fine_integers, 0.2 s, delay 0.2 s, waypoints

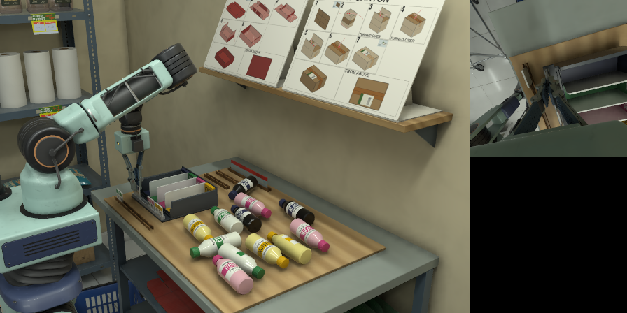R 370 333 66, 1 1 -100, 100 0 1, 3. Base. Camera -231 -1136 726, 53 78 -34, 83 -56 -1
36980,33283,6604,22200,22209,159,270,0,0,0

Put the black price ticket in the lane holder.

36980,33283,5804,22239,22223,142,0,58,60,-7
